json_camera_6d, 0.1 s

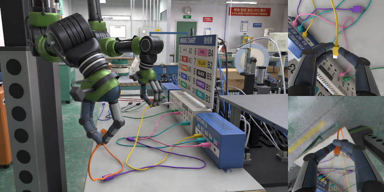R -95 93 552, -1 97 22, -93 -10 36, 1, tips 0 -10 143, 12 1 142, -12 16 147. L 38 30 1007, 24 97 -8, -66 22 72, 10, tips 0 13 144, 12 -13 146, -12 -13 146. Base. Camera 383, 0 -98 -22
{"right": {"position": [-0.095, 0.093, 0.552], "rotation": [-0.372, 0.203, -0.906, -0.928, -0.096, 0.359], "gripper": 0.001, "thumb": [0.000, -0.010, 0.143], "index": [0.012, 0.001, 0.142], "middle": [-0.012, 0.016, 0.147]}, "left": {"position": [0.038, 0.030, 1.007], "rotation": [-0.709, 0.124, -0.694, -0.662, 0.223, 0.716], "gripper": 0.010, "thumb": [0.000, 0.013, 0.144], "index": [0.012, -0.013, 0.146], "middle": [-0.012, -0.013, 0.146]}, "base": [0.000, 0.000, 0.000]}

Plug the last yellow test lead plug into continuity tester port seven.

{"right": {"position": [-0.095, 0.093, 0.552], "rotation": [-0.371, 0.203, -0.906, -0.928, -0.097, 0.359], "gripper": 0.000, "thumb": [0.000, 0.006, 0.135], "index": [0.012, -0.003, 0.140], "middle": [-0.012, -0.004, 0.139]}, "left": {"position": [0.071, 0.030, 1.062], "rotation": [-0.931, 0.146, -0.335, -0.332, 0.046, 0.942], "gripper": 0.000, "thumb": [0.000, -0.012, 0.131], "index": [0.012, 0.007, 0.136], "middle": [-0.012, 0.009, 0.136]}, "base": [0.000, 0.000, 0.000]}
